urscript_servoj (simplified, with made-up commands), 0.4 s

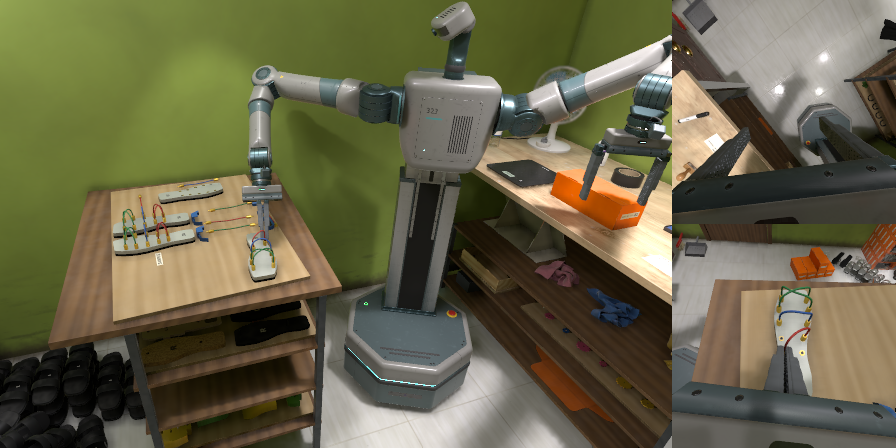R joints 83 114 -119 124 76 -23 -7, 346 -554 62, 56 18 -81, 29 -96 -1, 3. L joints -22 128 28 117 122 -76 39, 471 382 370, 0 0 -100, 0 -100 0, 128. Torso joints 736. Base. Camera 1527 -204 833, -86 -9 -51, -12 99 4
right: servoj([1.4421, 1.9943, -2.0804, 2.1652, 1.3216, -0.4048, -0.1153])
right: rq_move(249)
left: servoj([-0.3760, 2.2267, 0.4846, 2.0458, 2.1285, -1.3249, 0.6878])
left: rq_move(0)
set_torso([0.736])
set_base([0.000, 0.000, 0.0000])

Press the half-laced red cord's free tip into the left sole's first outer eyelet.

right: servoj([1.4581, 1.9816, -2.1019, 2.1549, 1.3100, -0.4184, -0.1021])
right: rq_move(254)
left: servoj([-0.3794, 2.2320, 0.4877, 2.0410, 2.1323, -1.3256, 0.6866])
set_torso([0.734])
set_base([0.000, 0.000, 0.0002])
